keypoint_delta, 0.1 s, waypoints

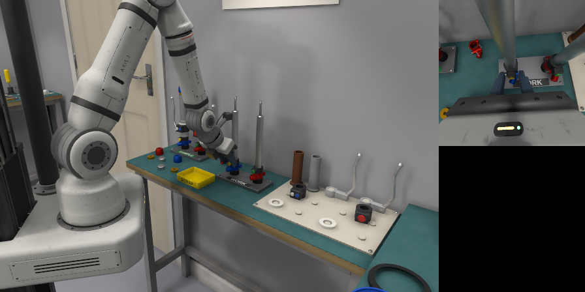R 32 435 1019, 40 79 46, 76 0 -65, 30. Camera 499, 0 35 94, 100 0 0

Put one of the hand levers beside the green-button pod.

R494483487500499500500499500
